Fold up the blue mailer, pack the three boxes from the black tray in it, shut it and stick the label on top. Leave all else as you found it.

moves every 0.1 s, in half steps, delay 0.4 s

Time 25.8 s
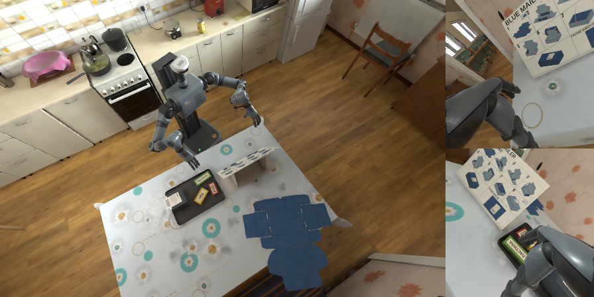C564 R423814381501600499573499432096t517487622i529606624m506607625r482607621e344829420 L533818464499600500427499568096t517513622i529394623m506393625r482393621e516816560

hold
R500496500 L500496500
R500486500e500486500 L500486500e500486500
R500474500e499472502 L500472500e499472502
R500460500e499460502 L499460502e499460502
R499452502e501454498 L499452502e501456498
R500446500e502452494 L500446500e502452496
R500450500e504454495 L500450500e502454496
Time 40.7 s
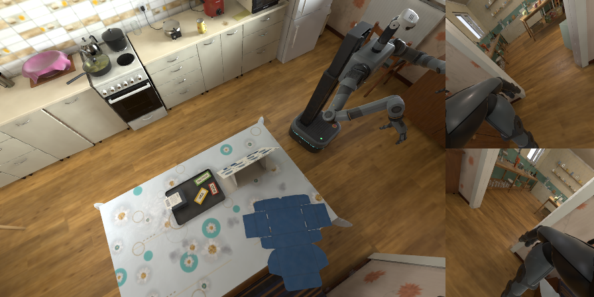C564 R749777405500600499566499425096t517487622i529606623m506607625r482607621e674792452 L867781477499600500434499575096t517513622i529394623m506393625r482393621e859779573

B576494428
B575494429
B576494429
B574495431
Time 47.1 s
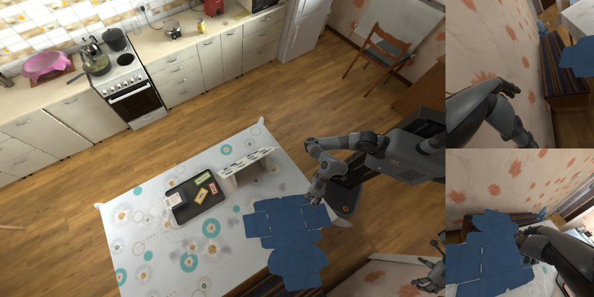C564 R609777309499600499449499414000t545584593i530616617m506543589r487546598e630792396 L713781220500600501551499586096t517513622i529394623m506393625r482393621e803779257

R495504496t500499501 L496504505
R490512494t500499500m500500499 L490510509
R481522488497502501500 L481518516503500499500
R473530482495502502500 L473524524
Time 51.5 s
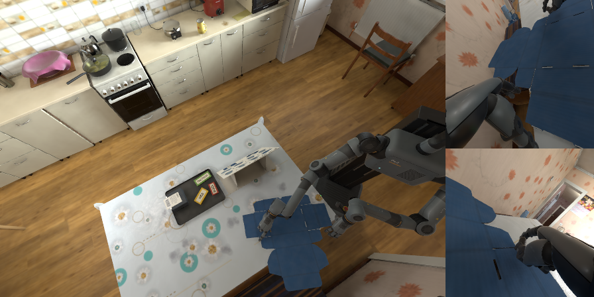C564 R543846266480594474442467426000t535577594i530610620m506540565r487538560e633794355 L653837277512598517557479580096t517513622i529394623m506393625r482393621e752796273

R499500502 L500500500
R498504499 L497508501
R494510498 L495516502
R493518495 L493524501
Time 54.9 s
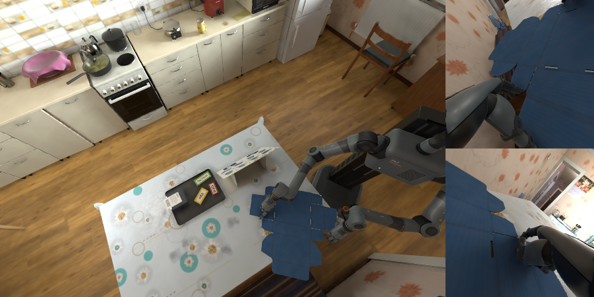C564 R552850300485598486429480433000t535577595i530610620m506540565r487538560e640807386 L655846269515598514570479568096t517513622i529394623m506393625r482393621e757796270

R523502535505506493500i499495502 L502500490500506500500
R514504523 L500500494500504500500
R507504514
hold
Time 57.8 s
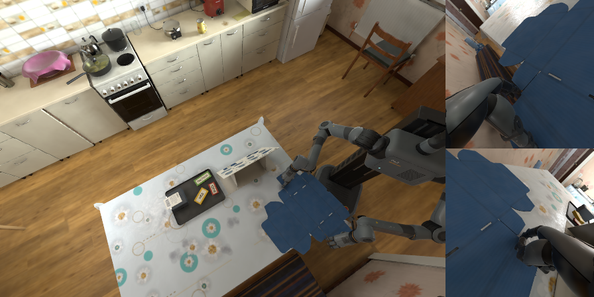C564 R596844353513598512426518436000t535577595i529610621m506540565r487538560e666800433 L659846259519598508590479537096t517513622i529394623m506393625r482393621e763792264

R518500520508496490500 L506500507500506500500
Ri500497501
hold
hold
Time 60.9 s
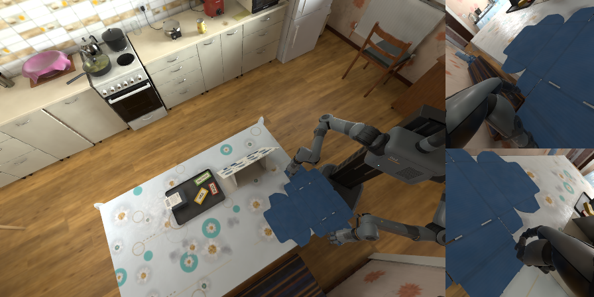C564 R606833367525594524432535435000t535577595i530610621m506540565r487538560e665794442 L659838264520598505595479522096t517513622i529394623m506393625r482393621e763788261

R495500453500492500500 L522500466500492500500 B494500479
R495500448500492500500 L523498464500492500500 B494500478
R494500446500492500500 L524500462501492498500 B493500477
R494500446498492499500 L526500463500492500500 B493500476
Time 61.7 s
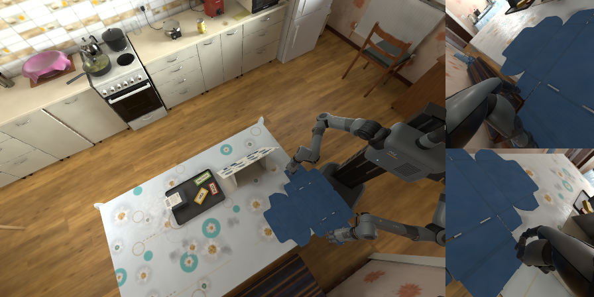C564 R606834369526594524431535437000t535577595i530610621m506540565r487538560e662795446 L657838265520598505595479521096t517513622i529394623m506393625r482393621e761787260

R494500441500490500500 L528500457500490500500 B493500475
R494500439497492501500 L527498459500490500500 B493500475
R494500439497492501500 L529500460500490500500 B493500475
R494500439500490500500 L530500458500490500500 B493500475
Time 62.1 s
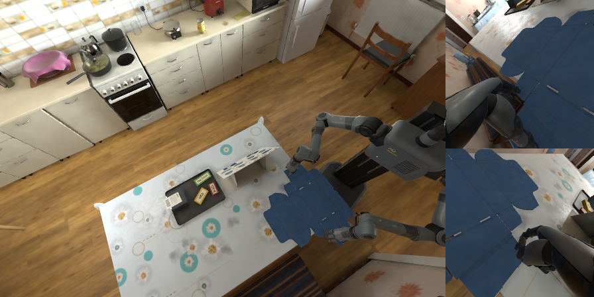C564 R606834370526594524431535437000t535577595i530610621m506540565r487538560e661796447 L657838266520598505596479521096t517513622i529394623m506393625r482393621e761787260

R494500441500490500500 L527500459500492500500e526488489 B493500476
R494500439497490501500 L528500457501492498500 B493500476
R494498441497490501500 L529500460498490499500 B493500477
R495498444500490500500 L528500462498490499500 B493500478
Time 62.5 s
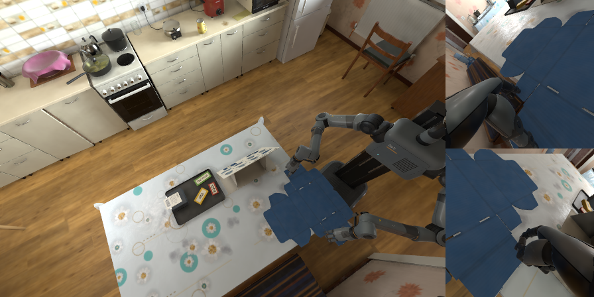C564 R605834370526594523430534437000t535577595i530610621m506540565r487538560e661797447 L656838266520598505596480521096t517513622i529394623m506393625r482393621e761786259

R495500444500490500500 L528498462500490500500 B494500478
R495500444499492502500 L527498461500492500500 B494500478
R494500446499492502500 L526500463500492500500 B494500479
R495500448500492500500 L525500465500492500500 B494500481
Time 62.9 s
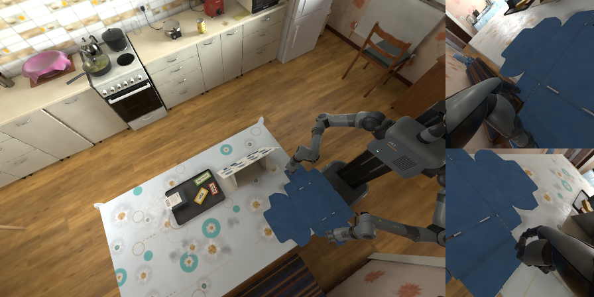C564 R605834370526594523431534437000t535577595i530610621m506540565r487538560e662797446 L656838266520598505596479521096t517513622i529394623m506393625r482393621e761784259

R496498451498492499500 L525498465500492500500 B495500482
R497500454498492499500 L524502467501492498500 B495500483
R496500455499492502500 L524500469500492500500 B495500484
R498500458499492502500 L521500474500492500500 B496500485
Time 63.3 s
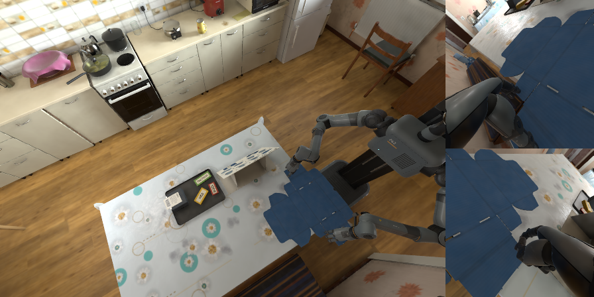C564 R605834370525594524431535437000t535577595i530610621m506540565r487538560e663798445 L657838266520598504596479521096t517513622i529394623m506393625r482393621e761783259

R499498461500494500500 L521500474500494500500 B496500487
R499500465500494500500 L519500475500494500500 B496500488
R498500467 L518500477 B497500489
R499500471500496500500 L516500481500496500500 B498500490
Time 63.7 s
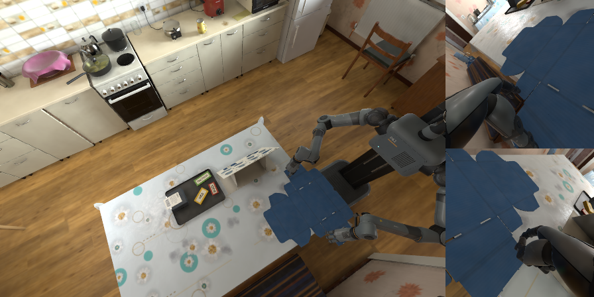C564 R605834369525594524431535436000t535577595i530610621m506540565r487538560e664797443 L657838265520598505595479522096t517513622i529394623m506393625r482393621e762781258

R497500475500496500500 L514500482500496500500 B498500492
R499500476500496500500 L513500484500496500500 B498500494
R502500479499496502500 L512498487500496500500 B498500495
R500498485 L511498489 B499500497
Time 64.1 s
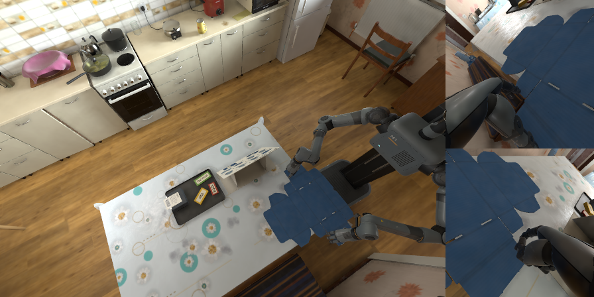C564 R606833367525594524432535436000t535577595i530610621m506540565r487538560e665797441 L659838264520598505595479522096t517513622i529394623m506393625r482393621e763780258

R500500489500498500500 L508500490500498500500 B499500498
R501500492 L505500493
R501500492500498500500 L506500496501498498500
L505500498
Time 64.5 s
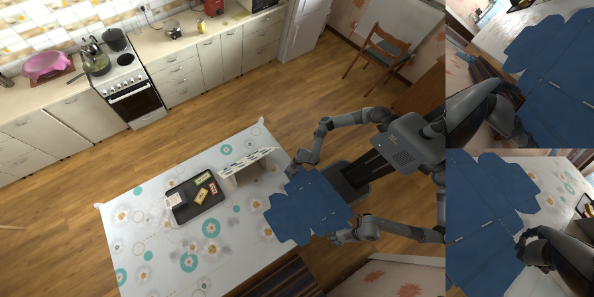C564 R606833366525594524432534435000t535577595i530610621m506540565r487538560e666797439 L660838263520598505595479523096t517513622i529394623m506393625r482393621e764779258

R501500498
hold
hold
Rt500499501
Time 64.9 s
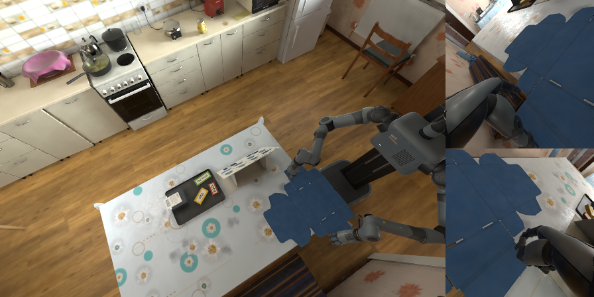C564 R606833365525594524433534434000t535577595i530610621m506540565r487538560e666796438 L661838262520598506595479524096t517513622i529394623m506393625r482393621e765779257

Rt499486514i500499501m500499510r500499503
Rt494459528i500498502m500509537r501498523
Rt488433528i500497502m500537555r499524555
Rt486434515i500496502m500559546r496561557
Rt487447501m500552523r495564535
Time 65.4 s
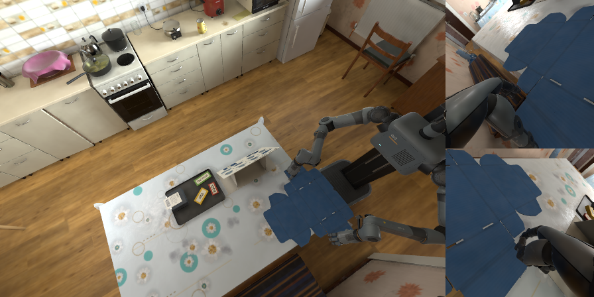C564 R606833364524594524433534434000t535576596i530610621m506540565r487538560e665796438 L661838262521598506595479524096t517513622i529394623m506393625r482393621e765778257

Rt492471496i500499501m500529505r496547507 L499500502
R499498502t496486496m500516499
Rm500509499r499509498
hold
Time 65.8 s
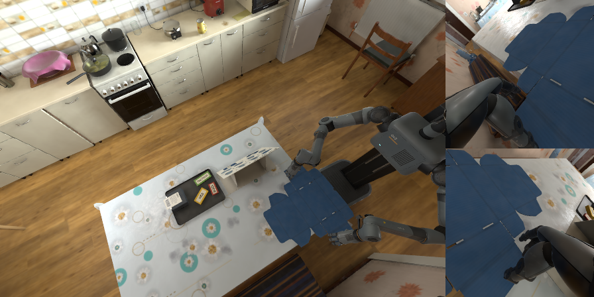C564 R606833364524594524433534434070t523508626i529607623m506583624r485574622e665796438 L661838262521598506595479524096t517513622i529394623m506393625r482393621e765778257

Rm500502500
hold
hold
hold
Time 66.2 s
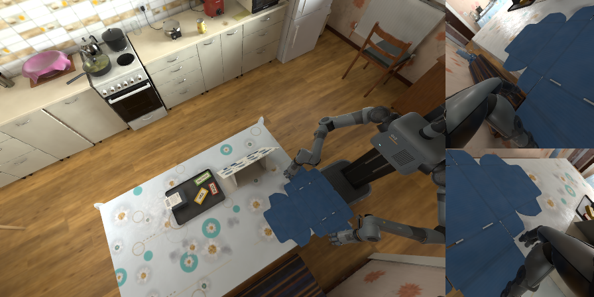C564 R606833364524594524433534434096t517488622i529606623m506606624r482606621e665796438 L661838262521598506595479524096t517513622i529394623m506393625r482393621e765779257

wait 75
R513500490497500503500 L497498497504498500500t500498501i500502501m500502500r500502500
R527500476493502508500 L493496495509492499500t500493502i499507501m500508500r501508500
R550502457487502516500 L490494492517486500500t500489501i499511501m500512500r501512500
R567502441484502524500 L486494488523482503500t500490501i499512500m500512500r501512500
R577500432481504527500 L483492484527478502500t500488500i499512500m500512500r501512500
R581500429479504526500 L483492484528478500500t500489500i499512500m500512500r501512500
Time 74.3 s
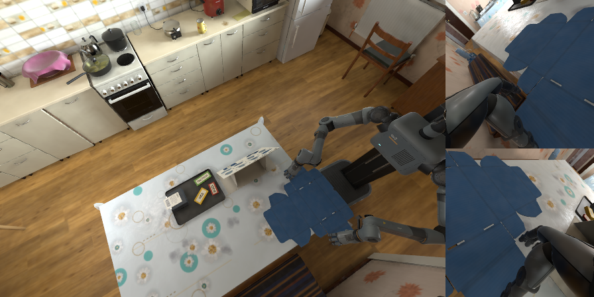C564 R607833364524594523433533434096t517487622i529606623m506607625r482607621e666797438 L661838262521598507594478525096t517512622i529394624m506393625r482393621e765779257

R583502428479504526500 L483494484528478500500t500489500i499512500m500512500r501512500
R584504426478504528500 L483494484530476501500t500489500i499512500m500512500r501512500
R581504429478502528500 L484494485530476501500t500489500i499512500m500512500r501512500
R576506434478502528500 L484494485527478502500t500490500i500505500m500507500r500505500
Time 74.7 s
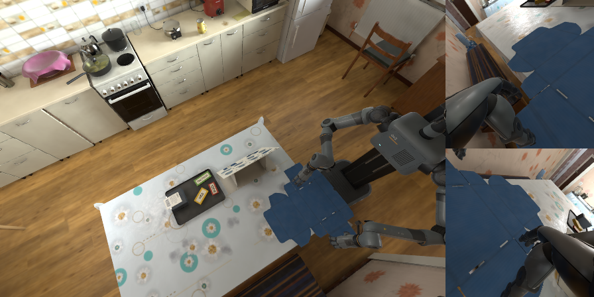C564 R621834349506599510427511433096t517487622i529606623m506607625r482607621e673804440 L657836260518594528590473534070t517497624i527411625m506410625r484410621e762779258

R561514449480502529500 L483494484527478502500t500491500i500505500m500505500r500505500
R544522466483502526500 L482496486528476500500t500499500m500502500
R526526485488500519500 L484494487528476500500t500490498i499510499m500505499r500503500
R510526497493500512500e516504515 L484496487528478500500t500500499i500501500m500501500
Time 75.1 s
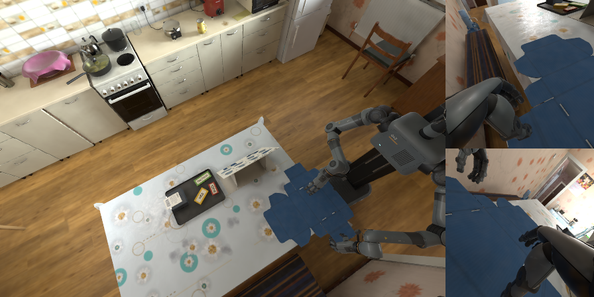C564 R638834333485599494426485435096t517487621i529606623m506607625r482607621e683813438 L653835257511586551583465542042t517484624i526426625m506425625r485425621e759781259

R501522503495500507500 L484496485528476500500t500491498i500504499m500503499
R499518502 L484496487530476501500t500502501i500496501m500499501
R500516500 L484496487528478500500i500497500m500499500
R500518500 L484496487528478500500
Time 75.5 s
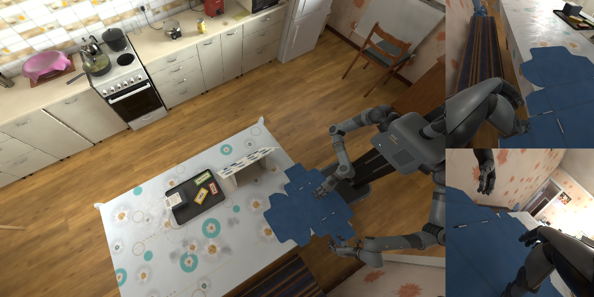C564 R646838326469594483429466438096t517487621i529606623m506607625r482607621e692818437 L649833255500573568576456548028t517476623i525433624m506430624r485429621e756783260

R500518500 L486496488528476500500
R500516500 L486496488528476500500
R500512500 L484498485528476500500
R500508500 L482496486527476502500
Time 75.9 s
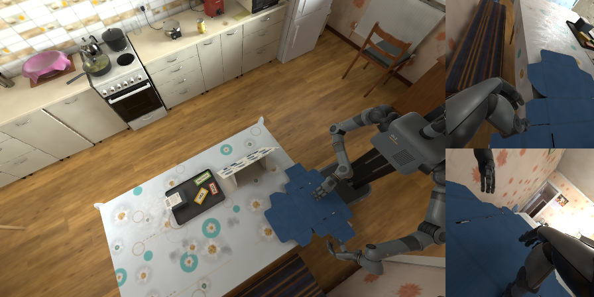C564 R646842327467593482430463439096t517487621i529606623m506607625r482607621e694818439 L645832253487556582567445549030t517476624i526430625m506429624r485429621e752784262

R500506500 L480498490530478501500
L479498489530478501500
R499504502t501500500 L477500488528478500500
Rt501501500 L475498488528476500500
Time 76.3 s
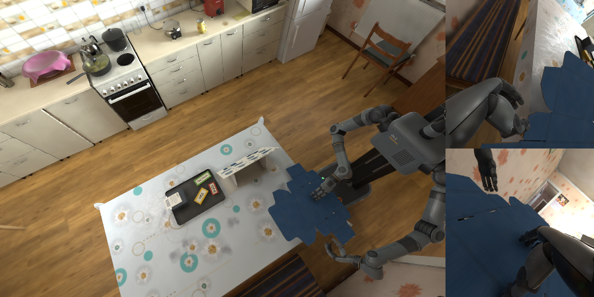C564 R646844327467593482430463439096t517488622i529606623m506607625r482607621e694818439 L642830250474540588560436548031t517477624i526429624m506429624r485429621e749786264

Rt501501500 L477498488528476500500
Rt501502500 L477498488528476500500
Rt502503500 L477498488528478500500
Rt502504501 L476498490528478500500
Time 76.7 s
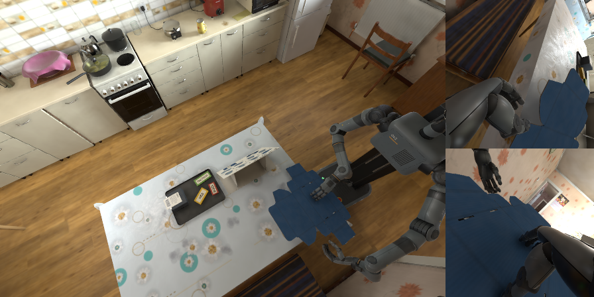C564 R646844327467593482430463439096t517488622i529606623m506607624r482607621e694818439 L636829248456518588552425541031t517477624i526429624m506429624r485429621e745787266

L476498490528476500500
L476498490530476501500
L476500490530476501500
R498504499 L477498488528476500500
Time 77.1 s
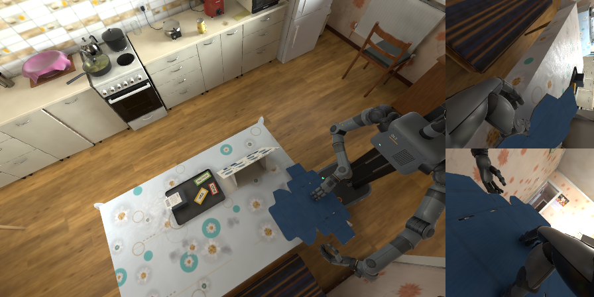C564 R646844327467593482430464439096t517489621i529606623m506607624r482607621e695818439 L630828245442500581546417532031t517477624i526429624m506429624r485429621e741788268

L479498489526478500500
L478498491525480502500
L481498492519484501500
L489500495513490499500
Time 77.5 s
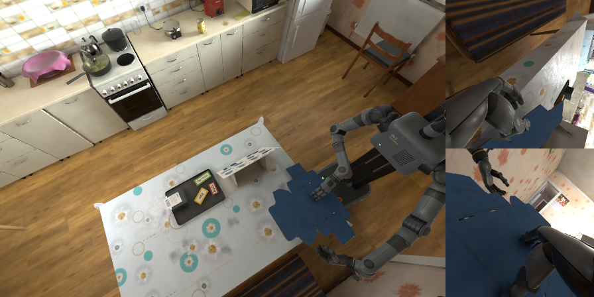C564 R646844327467593482430464439096t517489621i529606623m506607624r482607621e694818439 L624827243428483568541411521031t517477624i526429624m506429624r485429621e739789270

hold
L498500499502498501500
Rm500499501
hold
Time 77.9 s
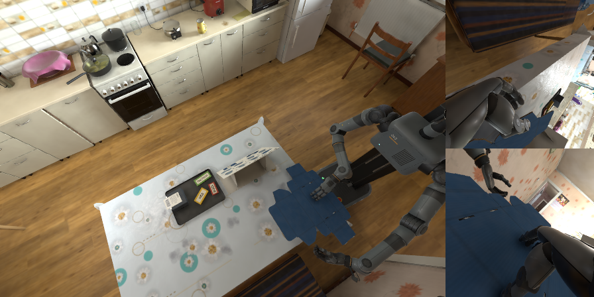C564 R646844327467593482430464439096t517489622i529606623m506608624r482607621e695818439 L620826240420473554539409512031t517477624i526429624m506429624r485429621e737791272

hold
Rm500498500
L498502499
hold
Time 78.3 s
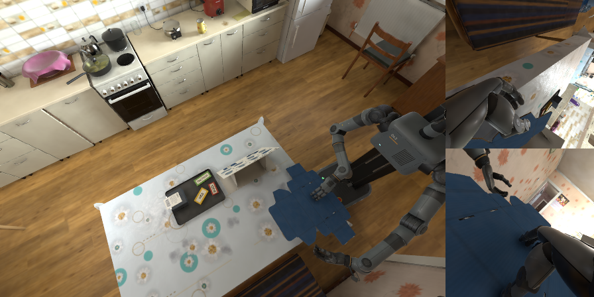C564 R646844327467593482430464439096t517489622i529606623m506608625r482607621e695818439 L620826240420472552539409511031t517477624i526429624m506429624r485429621e738791272

L497502501
Rm500499500 L497502501
hold
hold
hold
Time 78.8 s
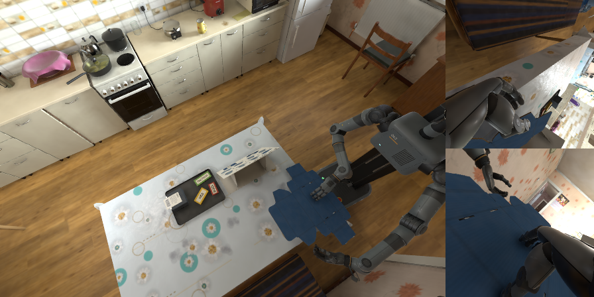C564 R646844327467593482430464439096t517489622i529606623m506607625r482607621e694818439 L619826240420472552539409511031t517477624i526429624m506429624r485429621e737791272

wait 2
Rm500499500
Rm500499500
Rm500500501
Rm500500501
Rm500501500 L497500503
Rm500500499 L494502510501500498500e506500496
L486504524
L475504540502500496500
